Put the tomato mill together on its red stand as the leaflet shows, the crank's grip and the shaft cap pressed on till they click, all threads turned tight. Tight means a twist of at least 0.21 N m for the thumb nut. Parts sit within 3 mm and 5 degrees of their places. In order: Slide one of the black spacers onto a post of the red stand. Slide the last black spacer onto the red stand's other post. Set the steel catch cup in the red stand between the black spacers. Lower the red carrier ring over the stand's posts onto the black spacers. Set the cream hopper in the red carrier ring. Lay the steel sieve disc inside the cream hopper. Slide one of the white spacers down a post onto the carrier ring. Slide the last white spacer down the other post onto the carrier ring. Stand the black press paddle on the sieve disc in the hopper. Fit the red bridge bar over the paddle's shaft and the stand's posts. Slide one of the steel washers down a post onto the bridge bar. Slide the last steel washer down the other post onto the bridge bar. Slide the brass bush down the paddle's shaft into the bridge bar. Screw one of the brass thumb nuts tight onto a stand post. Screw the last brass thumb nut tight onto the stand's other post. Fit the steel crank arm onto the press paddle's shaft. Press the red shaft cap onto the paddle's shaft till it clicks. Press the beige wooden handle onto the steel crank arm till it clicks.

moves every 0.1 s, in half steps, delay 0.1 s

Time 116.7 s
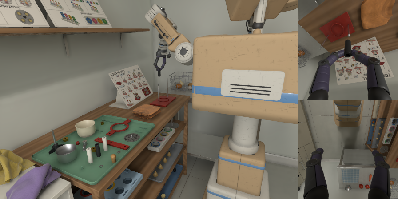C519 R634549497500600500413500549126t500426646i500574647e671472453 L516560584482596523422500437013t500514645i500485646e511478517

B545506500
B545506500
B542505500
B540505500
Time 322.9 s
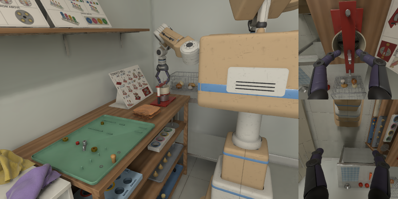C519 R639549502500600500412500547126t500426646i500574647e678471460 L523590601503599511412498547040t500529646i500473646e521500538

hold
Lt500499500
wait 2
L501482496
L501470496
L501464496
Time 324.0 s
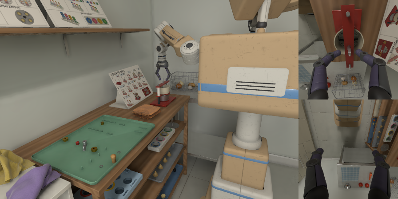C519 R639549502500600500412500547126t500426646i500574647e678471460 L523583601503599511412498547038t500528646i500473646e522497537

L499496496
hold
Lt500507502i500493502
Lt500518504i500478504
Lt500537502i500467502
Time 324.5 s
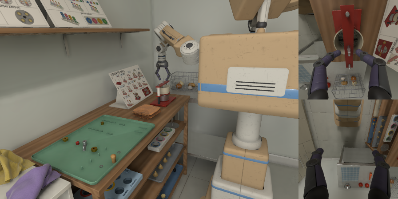C519 R639549502500600500412500547126t500426646i500574647e678471460 L523583601503599511412498547041t500529646i500472647e522497537

L501496496t500538498i500465499
Li500473496
Lt500512497i500484497
Lt500505499
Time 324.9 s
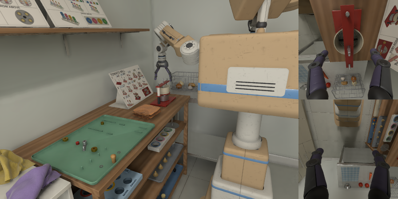C519 R639549502500600500412500547126t500426646i500574647e678471460 L523583601503599511412498547121t500570647i500433648e522497537

hold
Lt500501500
Lt500494500i500506500
Lt500487500i500512500
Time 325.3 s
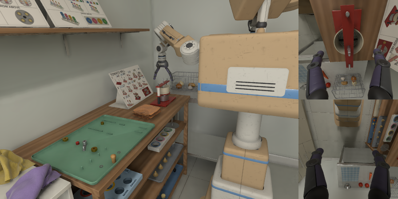C519 R639549502500600500412500547126t500426646i500574647e678471460 L523583601503599511412498547126t500576646i500426647e522497537

Li500511500
Lt500491499i500510499
Lt500493500i500511500
Lt500494500i500511500
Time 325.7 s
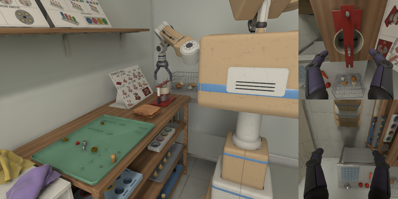C519 R639549502500600500412500547126t500426646i500574647e678471460 L523583601503599511412498547106t500562646i500439647e522497537

Lt500494500i500512500
Lt500494500i500511498
Lt500493500i500511493
Lt500492500i500512487
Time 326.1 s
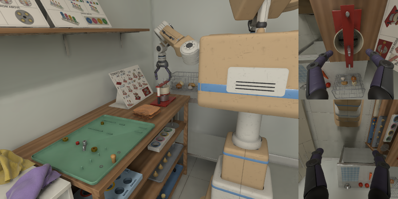C519 R639549502500600500412500547126t500426646i500574647e678471460 L523583601503599511412498547084t500554646i500453646e522497537

Lt500492498i500512486
Lt500492495i500511491
Lt500492492i500511496
Lt500491489i500510499
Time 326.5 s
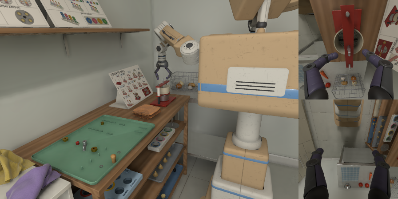C519 R639549502500600500412500547126t500426646i500574647e678471460 L523583601503599511412498547057t500543644i500469632e522497537

Lt500489489i500506500
Lt500491492i500506499
Lt500493496
Lt500495499
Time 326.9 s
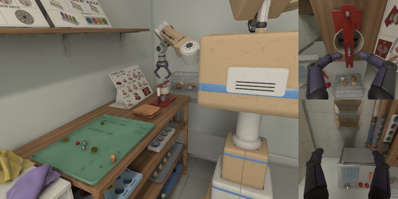C519 R639549502500600500412500547126t500426646i500574647e678471460 L523583601503599511412498547035t500530631i500478631e522497537

Lt500495500i500501500
Lt500495500
Lt500494498i500505498
Lt500496500i500500501
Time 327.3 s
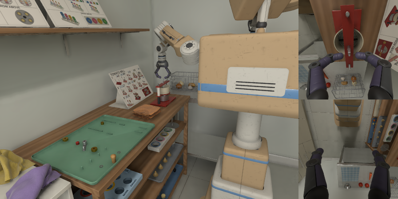C519 R639549502500600500412500547126t500426646i500574647e678471460 L523583601503599511412498547026t500524630i500481630e522497537

Lt500498499i500505498
Lt500494497i500510495
Lt500500501i500498501
Lt500501502
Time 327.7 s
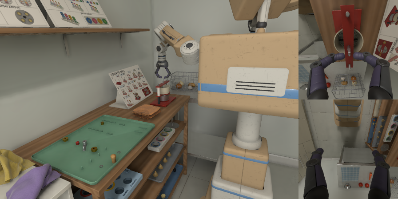C519 R639549502500600500412500547126t500426646i500574647e678471460 L523583601503599511412498547016t500519628i500486628e522497537

Li500493503
hold
hold
B498500500
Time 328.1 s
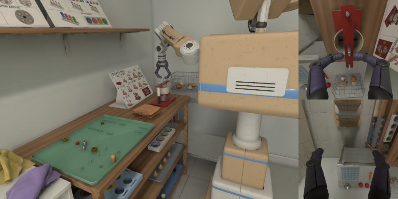C519 R639549502500600500412500547126t500426646i500574647e678471460 L523583601503599511412498547021t500520630i500482631e522497537

B490500500
B479500500
B468500500
B458500500
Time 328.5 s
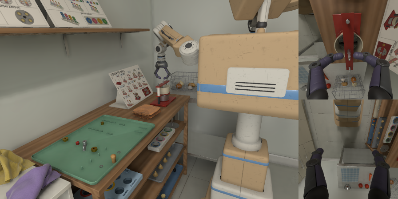C519 R636549498500600500412500547126t500426646i500574647e676471456 L521584597503599510412498547022t500520630i500481631e519497533

B449500500
B441500500
B436500500
B433500500
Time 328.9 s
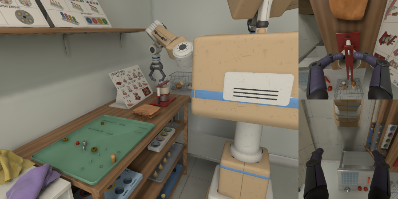C519 R626549477500600500412500547126t500426646i500574647e666471438 L510583576503599511412498547022t500520630i500481631e510497515

B430500500
B431500500
B434500500
B439500500
